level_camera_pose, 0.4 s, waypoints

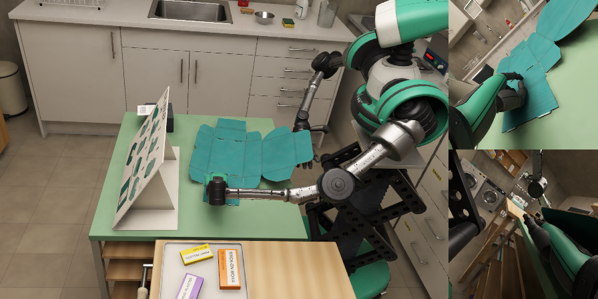R 379 884 1084, -6 82 -56, -10 -57 -82, 28, tips 55 104 74, 27 141 100, 4 153 102, -17 142 101, -40 122 86. L 64 893 928, 0 96 29, -3 29 -96, 0, tips 33 -78 95, 29 -114 119, 5 -40 64, -10 -38 58, -22 -38 55. Base. Camera 1683, 5 60 80, 100 -9 0
R595721521494582444490443418028t500500500i500500500m500500500r500500500l500500500 L516723482500596529497529404000t500500500i500500500m500500500r500500500l500500500 B500500500

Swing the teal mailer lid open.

R588711522491586450482450415028i500503496r500503496l500501499 L516725481500597526497526403000t500499500i497517506
